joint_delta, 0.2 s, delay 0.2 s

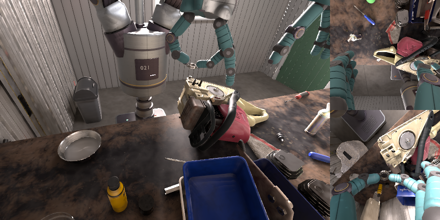R joints -34 39 -6 95 -24 60 -6, 632 63 316, 2 -12 -99, 64 76 -8, 27, tips 0 -31 208, 37 132 229, 0 24 211, -37 132 229. L joints 1 30 -15 80 -13 67 81, 727 424 364, 0 0 -100, 0 -100 0, 202, tips 0 119 232, 37 -117 234, 0 -117 234, -37 -117 234. Torso joints 225. Camera 1110 -194 533, -75 26 -61, 30 95 4

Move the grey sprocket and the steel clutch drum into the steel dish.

R586410496593493418411485t500503499i500500500m500496497r500500500 L500499500502500497500500t500501500
